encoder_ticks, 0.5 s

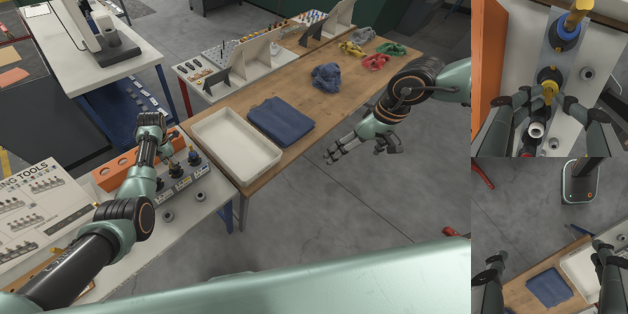R joints -17 116 123 -77 61 123, 394 -397 420, 0 0 -100, 0 100 0, 126, tips 0 -75 146, 12 74 147, -12 74 147. L joints 38 -6 53 -6 -91 48, 613 185 186, 1 2 -100, -72 -70 -2, 18, tips 0 18 146, 12 -17 147, -12 -16 146. Torso joints 924. Base. Camera 126 -13 875, 56 -9 -82, -16 -99 0
1852,3370,3443,1171,2748,3451,126,0,-75,146,12,74,147,-12,74,147,2484,1979,2656,1981,1012,2591,18,0,18,146,12,-17,147,-12,-16,146,924,0,0,2048

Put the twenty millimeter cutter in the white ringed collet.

1853,3369,3443,1170,2748,3451,126,0,-75,146,12,74,147,-12,74,147,2477,1978,2757,1979,917,2581,28,0,23,146,12,-22,147,-12,-22,147,924,0,0,2048
